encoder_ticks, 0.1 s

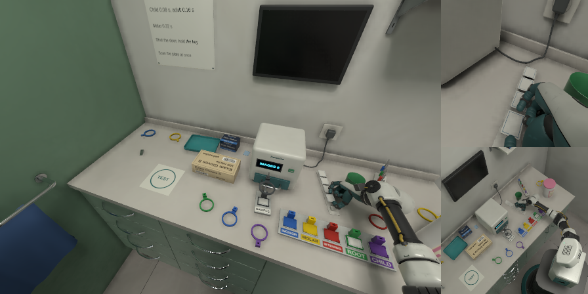R joints 18 44 68 69 -55 -3, 508 -492 12, 10 43 -90, 98 -21 0, 25, tips 16 19 107, 17 75 108, 6 43 74, -9 40 66, -21 39 60. Torso joints 456. Base. Camera 77 -9 669, 77 -2 -64, -3 -100 0
2247,2548,2818,2836,1422,2010,25,16,19,107,17,75,108,6,43,74,-9,40,66,-21,39,60,456,0,0,2048

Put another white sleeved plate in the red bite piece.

2248,2546,2814,2836,1423,2006,25,17,18,107,17,74,108,6,44,74,-10,40,65,-21,40,59,456,0,0,2048
